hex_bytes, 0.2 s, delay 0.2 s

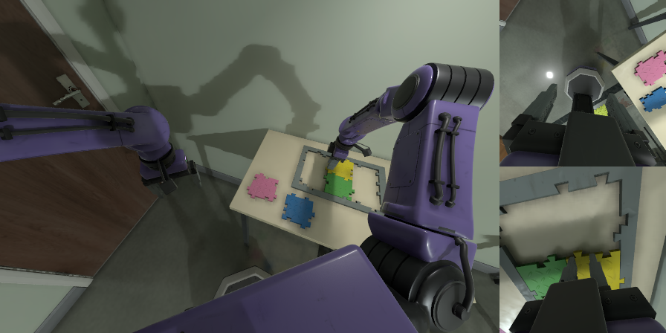R 379 605 480, 0 100 0, 38 0 92, 26. L -199 413 243, 0 100 0, 95 0 31, 94. Base. Camera 639, 0 79 61, 100 0 0

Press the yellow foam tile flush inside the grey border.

7EC810860800800800B9C800800800800800800000800800800
